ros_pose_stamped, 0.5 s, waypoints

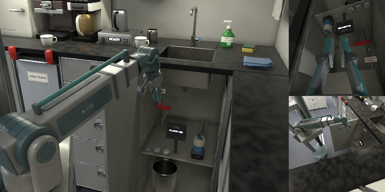R 523 423 993, 27 24 -93, -69 73 -1, 9. Base. Camera 224 -635 1497, 20 89 -41, 98 -21 1
pose: {position: {x: 0.5231, y: 0.4235, z: 0.9935}, orientation: {x: -0.365, y: 0.913, z: 0.063, w: 0.172}}
gripper: {position: 0.0090}
base: {forward: 0.0000, left: 0.0000, turn_left: 0.000}

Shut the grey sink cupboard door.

pose: {position: {x: 0.4211, y: 0.4169, z: 1.0888}, orientation: {x: -0.264, y: 0.946, z: 0.047, w: 0.184}}
gripper: {position: 0.0001}
